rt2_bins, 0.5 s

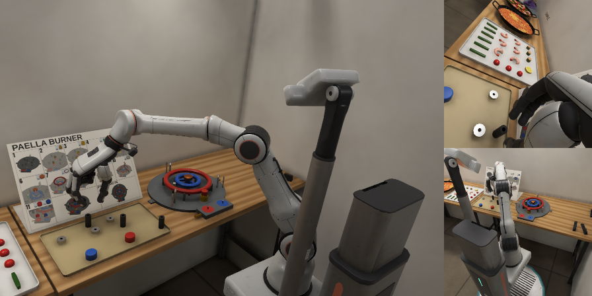R 532 521 110, 0 -2 -100, 16 99 -2, 33, tips 21 39 177, 34 93 178, 9 94 178, -14 57 94, -30 55 84. Base. Camera -480 796 760, 72 -57 -39, -58 -81 12

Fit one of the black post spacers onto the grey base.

0 126 136 114 130 128 123 194 128 128 128 128 128 128 128 128 128 128 128 128 128 128 128 128 128 128
